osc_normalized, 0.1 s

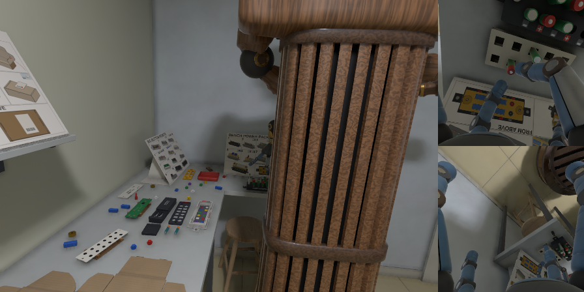R 428 -350 287, 0 0 -100, 0 100 0, 195, tips 0 -110 179, 109 0 179, 0 109 179, -109 0 179. L 574 72 79, 0 0 -100, -87 50 0, 25, tips 0 22 179, 146 0 157, 0 -22 179, -143 0 160. Base. Camera -856 294 553, 97 7 -23, 9 -100 4

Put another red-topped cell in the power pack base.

[0.000, 0.000, 0.000, 0.000, 0.000, 0.000, -1.00, 0.000, 0.000, 0.000, 0.000, 0.000, 0.000, 0.000, 0.000, 0.000, 0.000, 0.000, 0.000, -0.004, 0.004, -0.040, 0.000, 0.000, 0.000, 0.74, 0.000, 0.000, 0.000, 0.000, 0.000, 0.000, 0.000, 0.000, 0.000, 0.000, 0.000, 0.000, 0.000, 0.000, 0.000]
